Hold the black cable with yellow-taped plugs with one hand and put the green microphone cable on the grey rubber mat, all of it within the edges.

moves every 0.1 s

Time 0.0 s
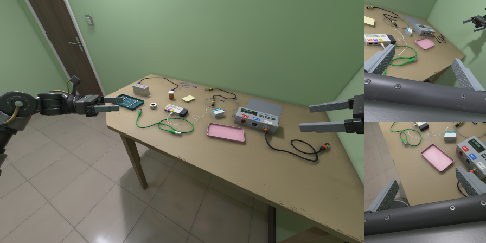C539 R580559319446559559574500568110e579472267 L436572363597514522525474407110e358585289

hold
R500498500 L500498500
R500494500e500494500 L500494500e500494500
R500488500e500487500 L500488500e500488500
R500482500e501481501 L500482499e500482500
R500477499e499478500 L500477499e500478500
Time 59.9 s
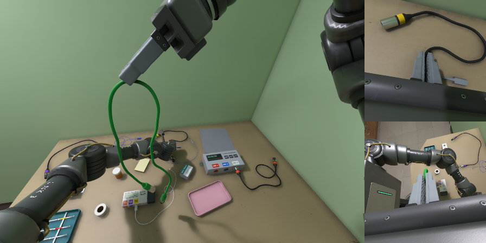C539 R472522299425565487483500598005e576512314 L472666395494561579600500507005e417598315

hold
hold
hold
hold
hold
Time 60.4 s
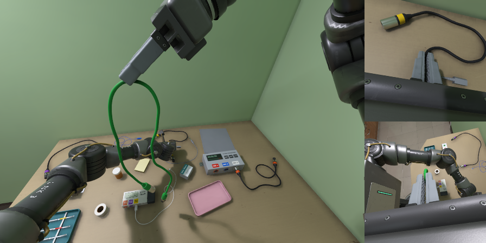C539 R472522299425565487483500598005e576512314 L472666395494561579600500507005e417598315

hold
hold
hold
hold
hold
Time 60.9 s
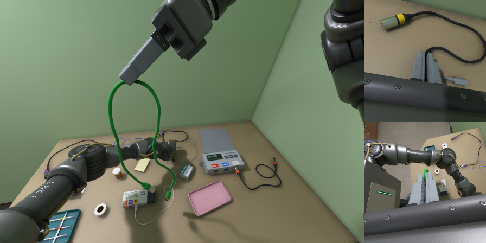C539 R472522299425565487483500598005e576512314 L472666395494561579600500507005e417598315

hold
hold
hold
hold
hold
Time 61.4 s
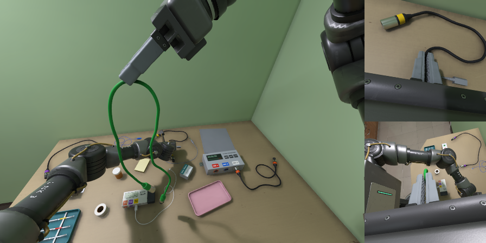C539 R472522299425565487483500598005e576512314 L472666395494561579600500507005e417598315

hold
hold
hold
hold
hold
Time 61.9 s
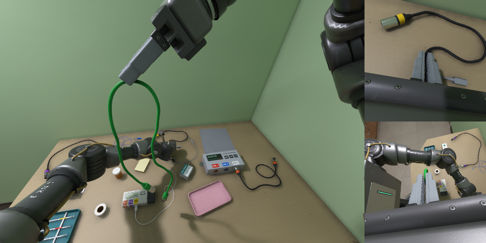C539 R472522299425565487483500598005e576512314 L472666395494561579600500507005e417598315

hold
hold
hold
hold
hold
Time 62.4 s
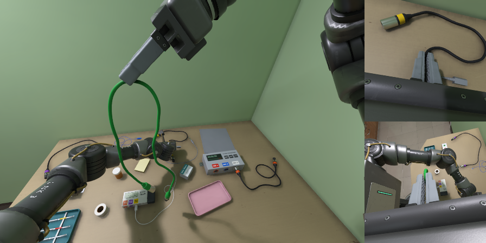C539 R472522299425565487483500598005e576512314 L472666395494561579600500507005e417598315

hold
hold
hold
hold
hold
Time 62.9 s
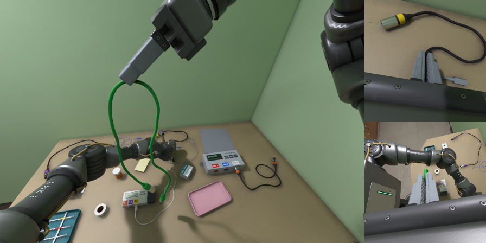C539 R472522299425565487483500598005e576512314 L472666395494561579600500507005e417598315

hold
hold
hold
hold
hold
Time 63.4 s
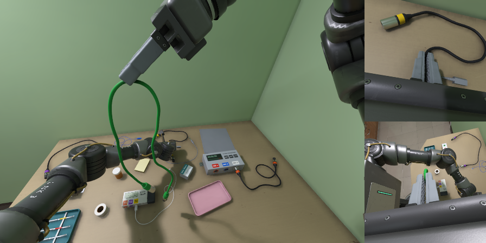C539 R472522299425565487483500598005e576512314 L472666395494561579600500507005e417598315

hold
hold
hold
hold
hold
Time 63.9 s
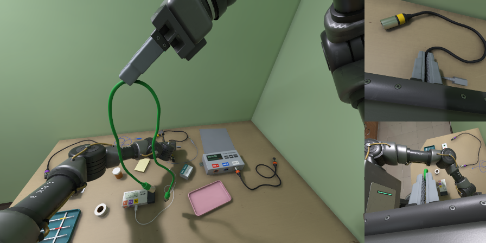C539 R472522299425565487483500598005e576512314 L472666395494561579600500507005e417598315

hold
hold
hold
hold
hold
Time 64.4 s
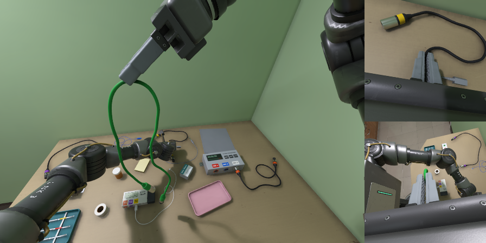C539 R472522299425565487483500598005e576512314 L472666395494561579600500507005e417598315

hold
hold
hold
hold
hold
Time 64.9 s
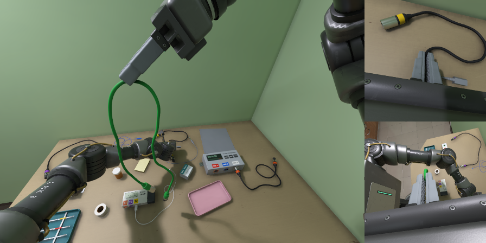C539 R472522299425565487483500598005e576512314 L472666395494561579600500507005e417598315

hold
hold
hold
hold
hold
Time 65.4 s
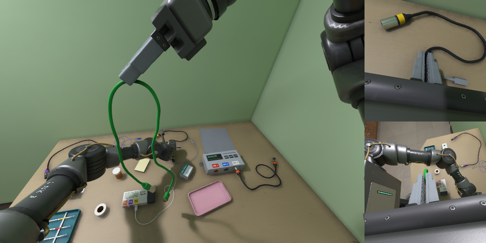C539 R472522299425565487483500598005e576512314 L472666395494561579600500507005e417598315

hold
hold
hold
hold
hold
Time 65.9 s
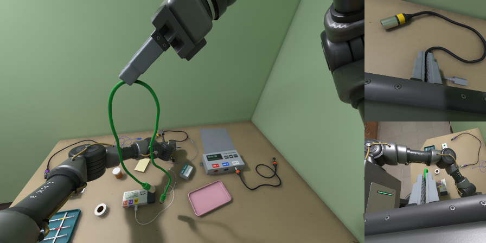C539 R472522299425565487483500598005e576512314 L472666395494561579600500507005e417598315

hold
hold
hold
hold
hold
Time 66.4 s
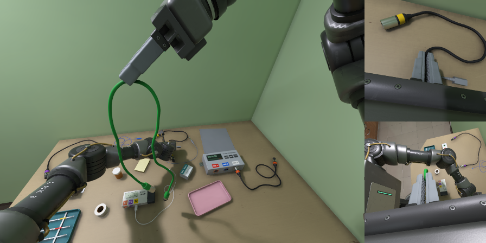C539 R472522299425565487483500598005e576512314 L472666395494561579600500507005e417598315

hold
hold
hold
hold
hold
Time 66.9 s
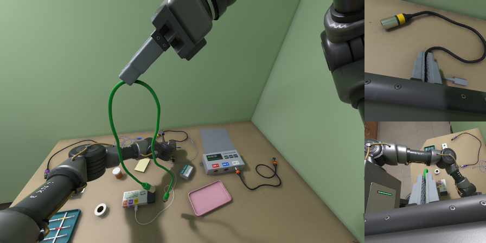C539 R472522299425565487483500598005e576512314 L472666395494561579600500507005e417598315

hold
hold
hold
hold
hold
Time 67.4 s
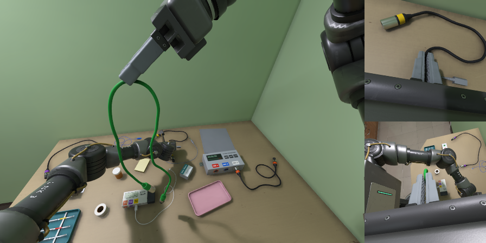C539 R472522299425565487483500598005e576512314 L472666395494561579600500507005e417598315

hold
hold
hold
hold
hold
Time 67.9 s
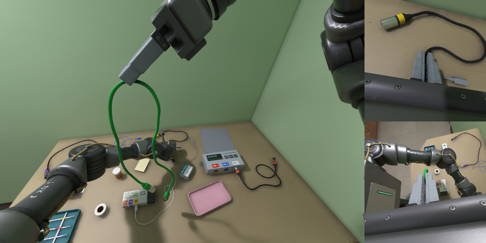C539 R472522299425565487483500598005e576512314 L472666395494561579600500507005e417598315

hold
hold
hold
hold
hold
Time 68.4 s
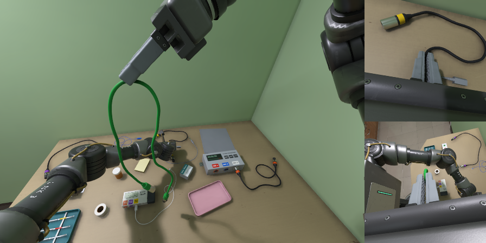C539 R472522299425565487483500598005e576512314 L472666395494561579600500507005e417598315

hold
hold
hold
hold
hold
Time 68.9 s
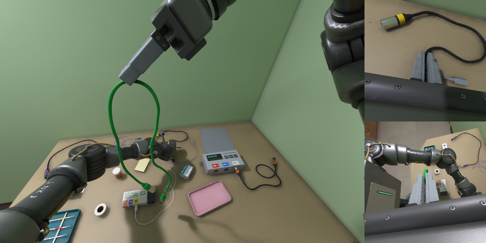C539 R472522299425565487483500598005e576512314 L472666395494561579600500507005e417598315

hold
hold
hold
hold
hold
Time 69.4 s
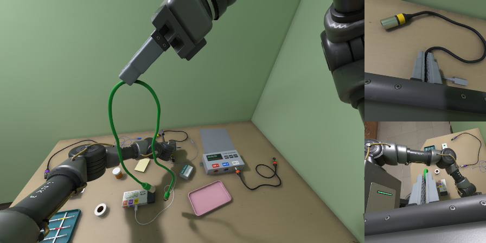C539 R472522299425565487483500598005e576512314 L472666395494561579600500507005e417598315

hold
hold
hold
hold
hold
